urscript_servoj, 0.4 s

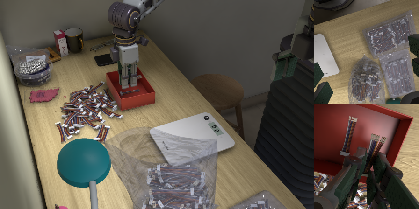R joints 89 49 -98 80 -89 81 -148, 655 -322 839, 0 1 -100, 2 100 1, 13. L joints 118 55 -95 110 111 -102 56, 487 219 1105, 0 0 -100, 0 100 0, 112. Torso joints 268. Camera 960 575 1496, -33 -71 -63, -91 41 1
servoj([1.5490, 0.8531, -1.7033, 1.4006, -1.5596, 1.4118, -2.5746]) # right
rq_move(226) # right
servoj([2.0589, 0.9668, -1.6517, 1.9252, 1.9426, -1.7715, 0.9857]) # left
rq_move(0) # left
set_torso([0.268])

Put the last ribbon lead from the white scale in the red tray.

servoj([1.5429, 0.8553, -1.7074, 1.4012, -1.5704, 1.4012, -2.5581]) # right
rq_move(240) # right
servoj([2.0584, 0.9670, -1.6522, 1.9262, 1.9422, -1.7714, 0.9863]) # left
